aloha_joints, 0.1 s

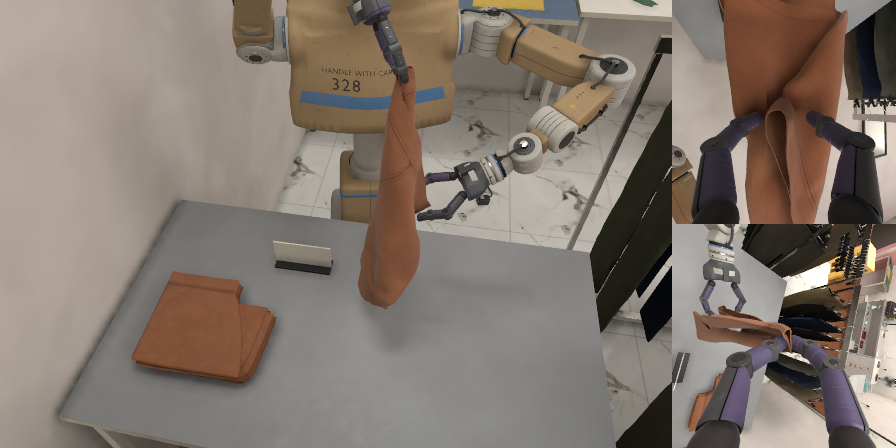R joints 151 -5 -94 55 -76 34 156, 434 34 691, 55 39 -74, 79 4 61, 0, tips 0 -3 146, 0 12 148. L joints 85 53 -91 108 -24 20 -15, 430 88 375, 17 -89 -42, 98 18 0, 52, tips 0 35 146, 0 -34 147. Torso joints 628. Base. Camera 1207 -50 1177, -67 -3 -74, -1 100 -4
[1.491, 0.922, -1.594, 1.889, -0.426, 0.345, -0.267, 0.41, 0.000, 0.035, 0.146, 0.000, -0.034, 0.147, 2.633, -0.093, -1.649, 0.953, -1.330, 0.590, 2.717, 0.00, 0.000, -0.003, 0.146, 0.000, 0.012, 0.148, 0.628, 0.000, 0.000, 0.000]

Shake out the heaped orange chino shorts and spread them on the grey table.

[1.491, 0.923, -1.594, 1.890, -0.426, 0.345, -0.267, 0.34, 0.000, 0.030, 0.146, 0.000, -0.029, 0.147, 2.634, -0.093, -1.648, 0.953, -1.330, 0.590, 2.717, 0.00, 0.000, 0.025, 0.128, 0.000, -0.032, 0.118, 0.628, 0.000, 0.000, 0.000]
